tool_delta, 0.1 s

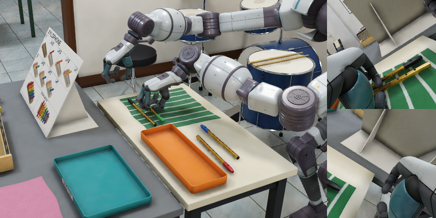R -174 767 1717, 0 100 0, -89 0 -45, 10, tips 24 37 133, 26 80 135, 9 54 93. L -38 807 1543, -22 97 -13, 84 26 48, 4, tips 24 -39 133, 27 -72 136, 9 -56 78. Base. Camera 815, 1 46 89, 100 -2 0

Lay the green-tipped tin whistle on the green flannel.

R500500500500500500499t500500500i500500500m500500500 L500499497500500500502t500502500i499498500m500500500 B500500500
